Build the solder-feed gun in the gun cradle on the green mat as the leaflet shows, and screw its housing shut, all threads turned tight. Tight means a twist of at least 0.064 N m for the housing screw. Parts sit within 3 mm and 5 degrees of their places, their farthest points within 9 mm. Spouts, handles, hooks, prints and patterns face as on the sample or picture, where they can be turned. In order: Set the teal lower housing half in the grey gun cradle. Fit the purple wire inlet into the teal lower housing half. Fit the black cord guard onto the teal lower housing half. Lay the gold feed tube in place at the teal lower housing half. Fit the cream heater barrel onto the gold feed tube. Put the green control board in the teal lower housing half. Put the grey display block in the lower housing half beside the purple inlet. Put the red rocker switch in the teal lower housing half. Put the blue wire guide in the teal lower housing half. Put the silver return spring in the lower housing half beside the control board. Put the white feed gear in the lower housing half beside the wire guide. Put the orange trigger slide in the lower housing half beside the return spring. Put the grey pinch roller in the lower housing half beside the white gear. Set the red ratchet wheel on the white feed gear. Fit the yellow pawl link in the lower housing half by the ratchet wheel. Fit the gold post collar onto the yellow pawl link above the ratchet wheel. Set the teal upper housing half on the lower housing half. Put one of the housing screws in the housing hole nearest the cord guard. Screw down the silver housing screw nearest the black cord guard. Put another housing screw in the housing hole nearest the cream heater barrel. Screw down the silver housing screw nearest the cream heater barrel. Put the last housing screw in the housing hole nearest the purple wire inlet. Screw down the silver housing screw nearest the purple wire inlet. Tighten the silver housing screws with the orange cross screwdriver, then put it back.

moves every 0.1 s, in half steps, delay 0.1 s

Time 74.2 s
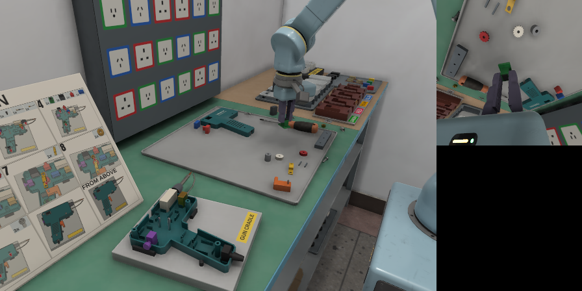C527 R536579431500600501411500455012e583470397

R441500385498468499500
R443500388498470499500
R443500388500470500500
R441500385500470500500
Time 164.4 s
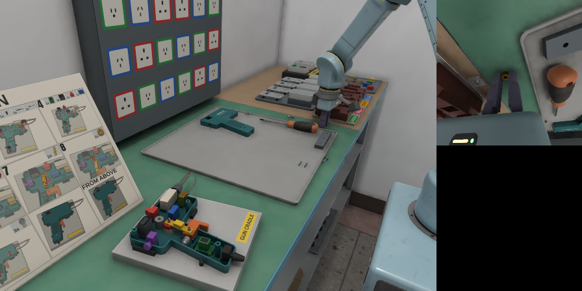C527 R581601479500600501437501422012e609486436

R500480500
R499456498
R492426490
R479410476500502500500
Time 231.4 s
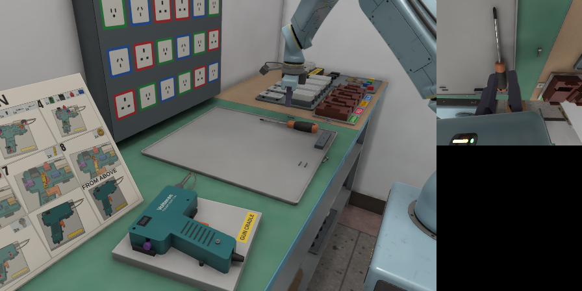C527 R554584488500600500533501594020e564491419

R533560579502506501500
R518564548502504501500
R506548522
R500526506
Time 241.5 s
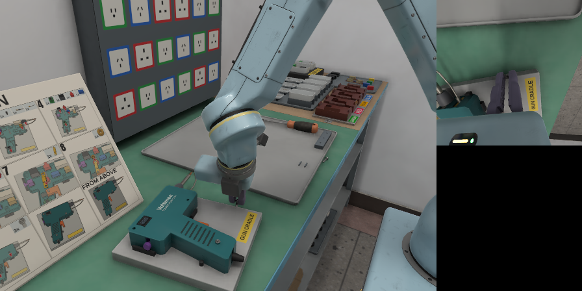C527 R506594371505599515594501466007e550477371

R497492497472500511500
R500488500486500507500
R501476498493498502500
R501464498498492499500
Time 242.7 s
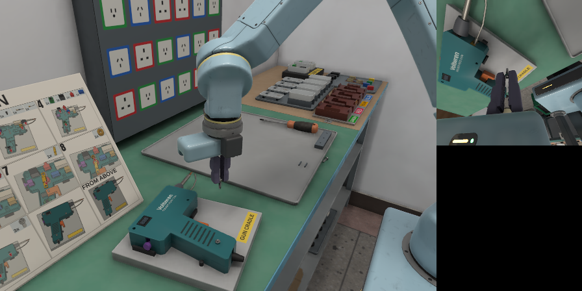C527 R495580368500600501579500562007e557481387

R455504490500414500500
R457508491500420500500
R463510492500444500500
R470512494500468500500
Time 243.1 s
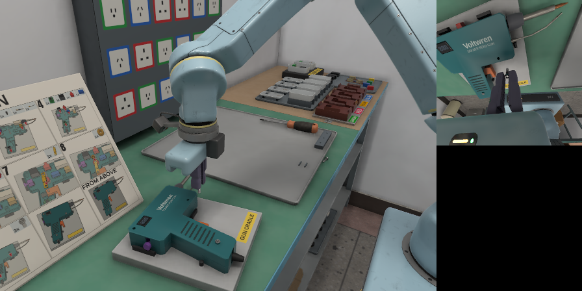C527 R484582365500600501526499596007e549488392

R482510497500486500500
R494504498500496500500
R500500500
hold
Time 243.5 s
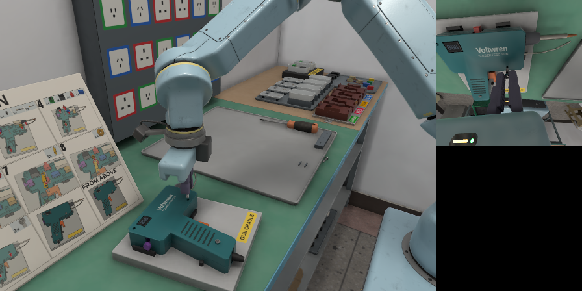C527 R482583365500600501520499598007e547490392

hold
R500502500
R500504500
R500506500
R500506500
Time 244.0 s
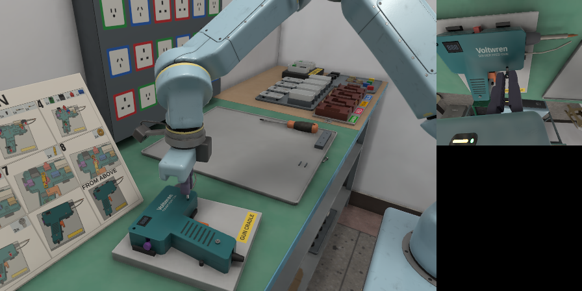C527 R482584365500600501520499598007e547490392

R500506500
R501506498
R501506498
R500504500
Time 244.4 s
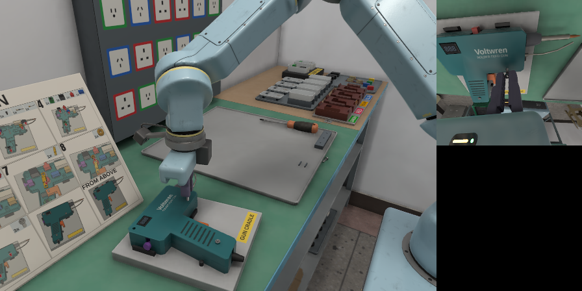C527 R482585365500600501520499598007e546491392

hold
hold
R500506500
R500510500
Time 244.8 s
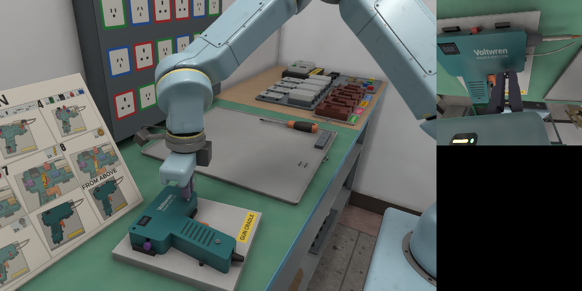C527 R482586365500600501520499598007e546491392

R501512498
R501512498500502500500
R500508500500518500500
R502504501500540500500
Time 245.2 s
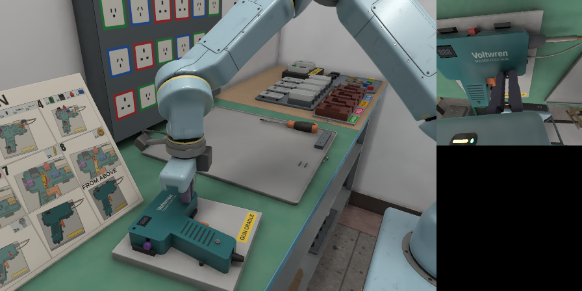C527 R482588365500600501525499597007e545492392

R502500499499570502500e500478467
R502498499499594502500
R503498497500606500500
R503500497500608500500
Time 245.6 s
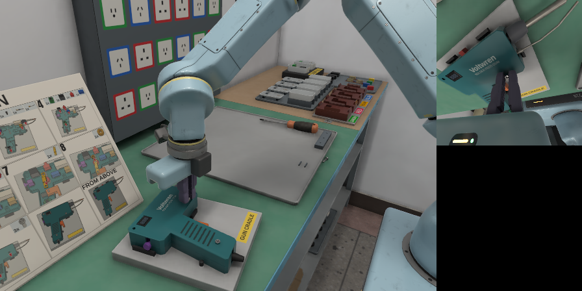C527 R483588365499600501578500562007e545487385

R501500496500608500500
R502500494500610500500
R500498494500612500500
R500498494500612500500
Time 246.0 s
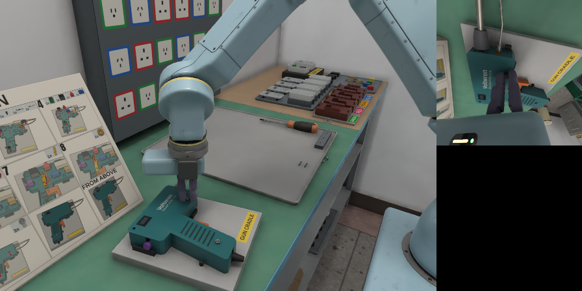C527 R483588364499600501599501485007e544484377

R497500495500612500500
R497500495500614500500
R495500495500620500500
R495498497500618500500
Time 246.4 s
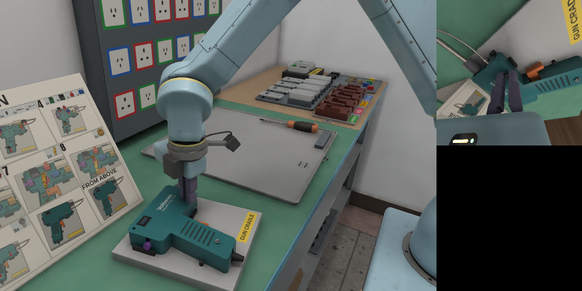C527 R483588363499600501553501415007e543482369

R495498497500616500500
R494500498500616500500
R494500500500618500500
R494500500500618500500
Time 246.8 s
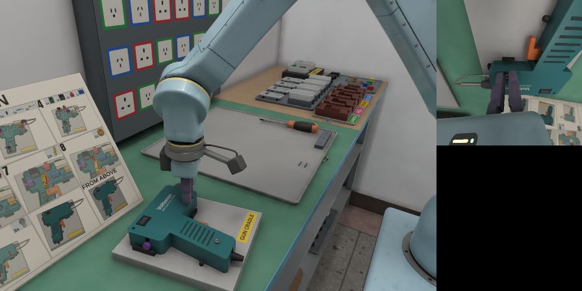C527 R482588363499600500459500409007e541481360

R495500503500618500500
R495500503500618500500
R497498503500620500500
R497498503500618500500
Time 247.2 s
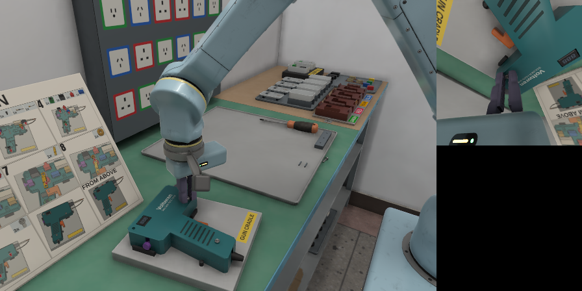C527 R481588363499600501407500464007e539481352

R499500504500616500500e493502471
R501500504500618500500
R501500504500618500500
R501500502500618500500
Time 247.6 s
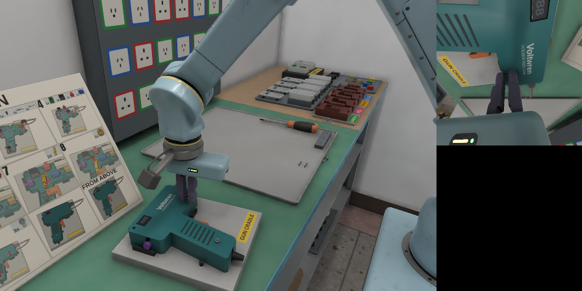C527 R481588364500600501413499549007e537481344

R503500503500618500500
R505500503500618500500
R503498503499618502500
R504498501499618502500
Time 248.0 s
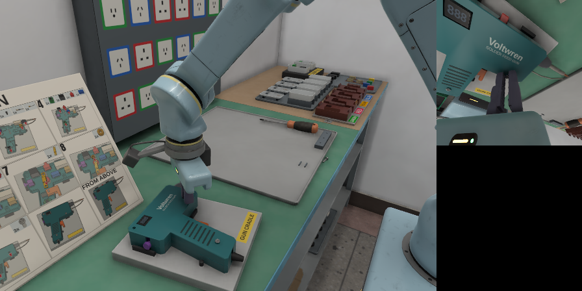C527 R482588364499600500494500600007e535483335

R504500499500606500500
R502500499500576500500
R502500499500546500500
R500500500500520500500
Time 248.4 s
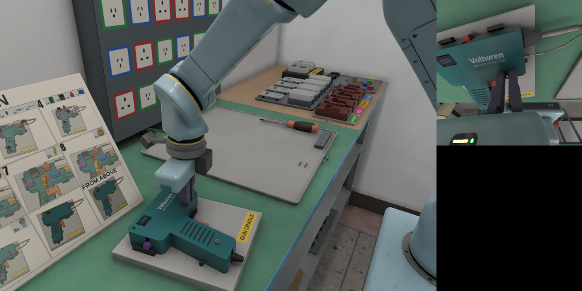C527 R482588364499600500542500591007e534486328

R500500500
hold
hold
R500498500500500500507
hold
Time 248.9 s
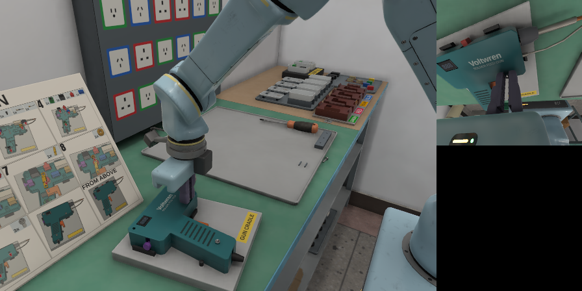C527 R482588364500600500543500590012e534486328

hold
hold
R500500500500476500500
R499496504500432500500
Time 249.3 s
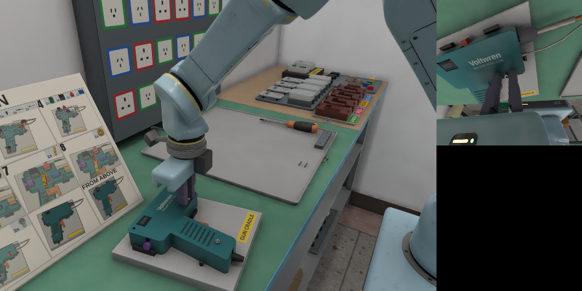C527 R482588364500600500537500593014e534486328

R497496505500396500500
R495496503500386500500
R492498498500382500500
R492500498500382500500
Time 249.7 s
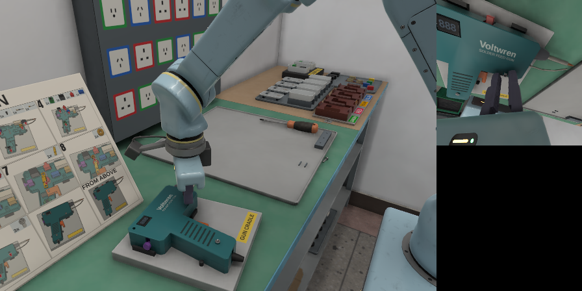C527 R481587365499600500458499591014e536482338

R495502497501382498500
R497500495501382498500
R498498493500384500500
R498500493500382500500
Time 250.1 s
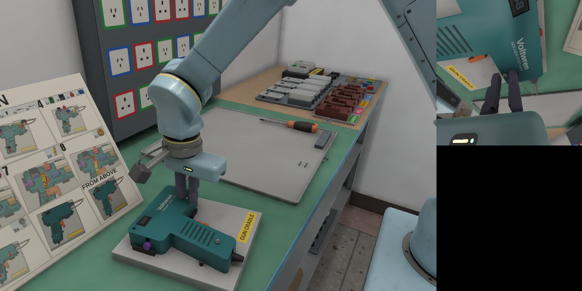C527 R480587364499600501403499526014e538481346

R500500494500382500500
R502500494500382500500
R503500495500384500500
R503500495501382498500
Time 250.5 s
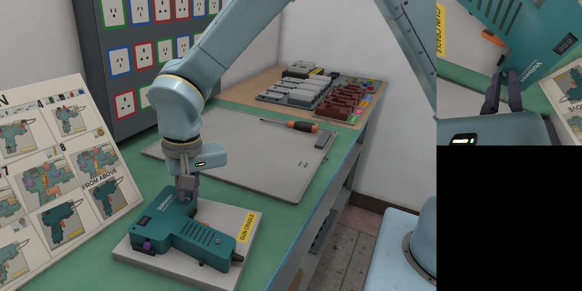C527 R481587362499600500425500434014e540480354

R505500495501386498500
R505500495500384500500
R507500498500384500500
R506500500500384500500
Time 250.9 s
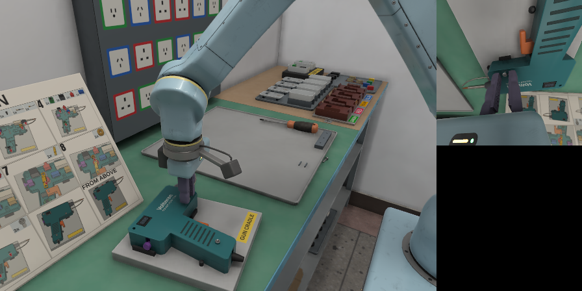C527 R482587362499600501492501400014e541480362

R508500502500384500500
R507500504500382500500
R505500503500382500500
R505502503500386500500
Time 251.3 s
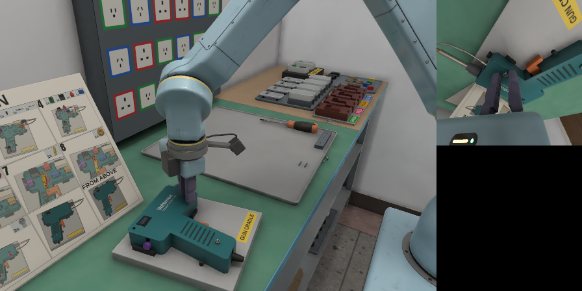C527 R483587363499600501571501430014e543481370

R505502505500384500500
R502500507500388500500
R500500506500390500500
R498500506500390500500
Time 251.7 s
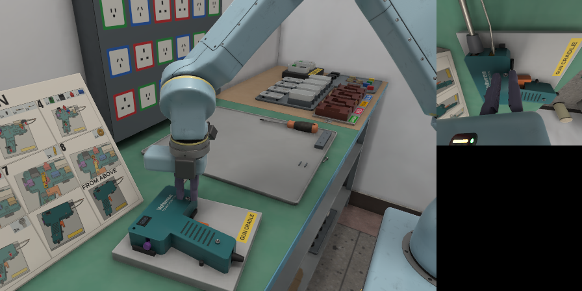C527 R484587364499600501600501508014e545484378

R498500508500390500500e505520545
R496500507500390500500
R497500505500392500500
R496502501501394498500e498524539
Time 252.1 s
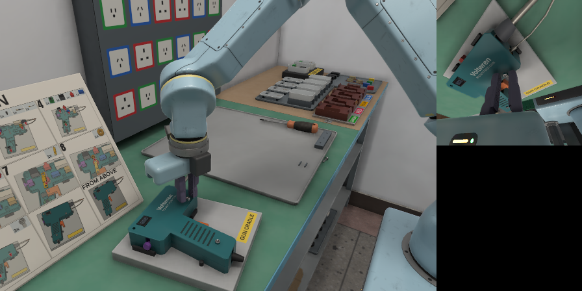C527 R483587365499600501562500578014e546488387

R496502501501398498500e498542562
R496502501498430499500e499540558
R498500501498474499500
R499500498500494500500
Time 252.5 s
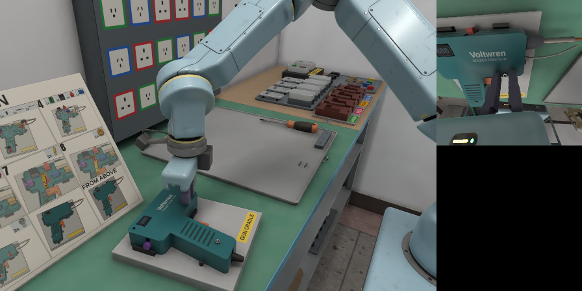C527 R482587365499600501516499599014e545494396

hold
hold
hold
R499502498500502500486
R499504498
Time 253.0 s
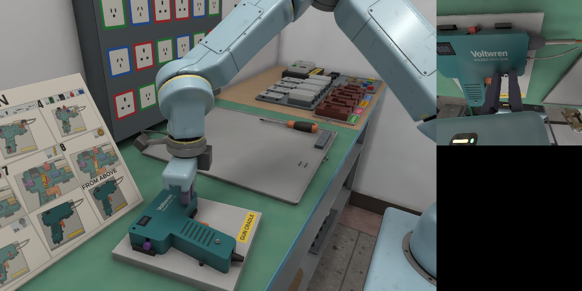C527 R482588365499600501516499599012e545494396

hold
hold
hold
hold
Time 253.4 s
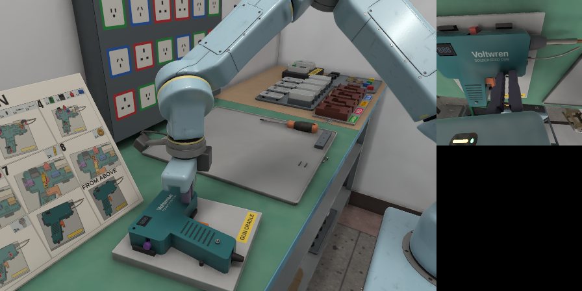C527 R482588365499600501517499599007e545494396

hold
R500502500500514500500
R502502501500536500500
R502502499500564500500e498474460
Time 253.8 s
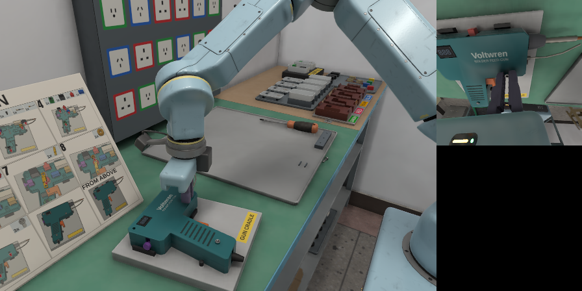C527 R482588365499600501529499596007e545493395

R502502499500590500500e498460437
R503502497500606500500
R503502497500610500500
R501502496500610500500
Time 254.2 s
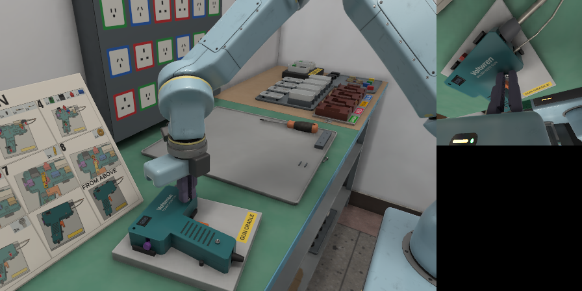C527 R483588364499600501590500543007e545487384

R501502496502612501500
R499502496502612501500
R499502496500612500500
R497502495500612500500
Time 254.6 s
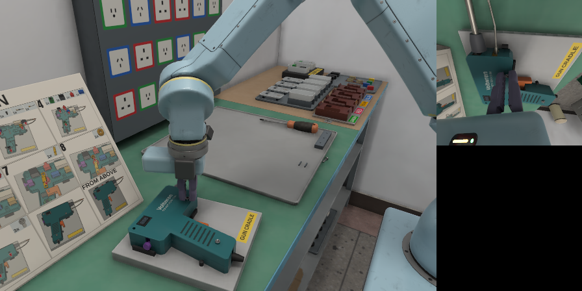C527 R483588364499600501596501471007e544483376

R497502495500614500500
R497502497500616500500
R495502497500616500500
R494502498500616500500
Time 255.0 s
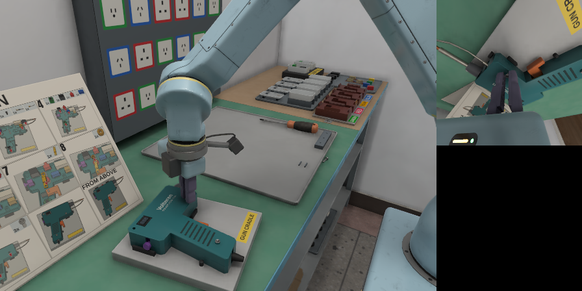C527 R483588363499600501541501409007e542481368

R494502498500616500500
R494502500500618500500
R496502501500616500500
R495502503500618500500
